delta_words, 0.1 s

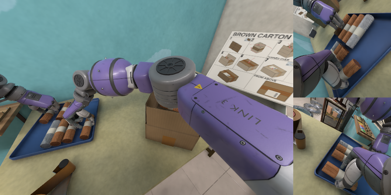R -279 362 274, 12 99 0, -97 12 -23, 26, tips 14 13 124, 15 65 125, 6 43 75, -10 40 66. L -495 368 361, -21 94 27, -97 -16 -19, 20, tips 15 -20 125, 15 -65 126, 6 -44 74, -10 -40 66. Base. Camera 391, 0 60 80, 100 0 0

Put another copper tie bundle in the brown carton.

R down 8 tipleft 1 close 4t501502500i500495500m500500500r500500500 L left 1 down 1 away 1 close 17t501485497i502513496m500500500r500500499 B500500500
